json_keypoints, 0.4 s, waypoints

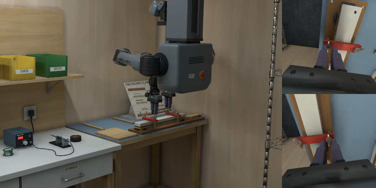R 429 -364 1027, 0 0 -100, 100 7 0, 17. L 337 -120 1027, 0 0 -100, 100 -4 0, 15. Base. Camera -1492 1838 1588, 70 -70 -16, -71 -71 1
{"right": {"points": [429.2, -363.5, 1146.8, 410.4, -364.8, 1026.8, 447.7, -362.3, 1026.8]}, "left": {"points": [336.6, -120.3, 1147.5, 354.3, -121.1, 1027.5, 319.7, -119.8, 1027.4]}, "base": [0.0, 0.0, 0.000]}

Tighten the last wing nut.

{"right": {"points": [428.6, -363.6, 1146.1, 409.8, -365.0, 1026.1, 447.1, -362.7, 1026.0]}, "left": {"points": [334.4, -120.7, 1147.3, 352.1, -119.5, 1027.4, 317.5, -122.1, 1027.2]}, "base": [-0.1, 0.2, 0.000]}
